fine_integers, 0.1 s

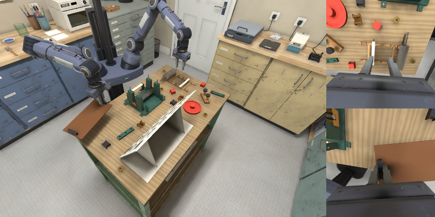R 501 -183 111, 0 0 -100, 63 -78 0, 12. L 459 371 163, 0 0 -100, -92 -39 0, 40. Base. Camera 1230 -195 777, -58 34 -74, 47 88 4
50141,-18324,11127,-29633,-10416,-77,1161,45862,37139,16315,26147,-17344,44,3963,0,0,0

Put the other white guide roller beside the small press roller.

50157,-18338,11221,-29723,-10452,-126,0,46301,41972,14339,26195,-17364,27,3963,-2,9,-3
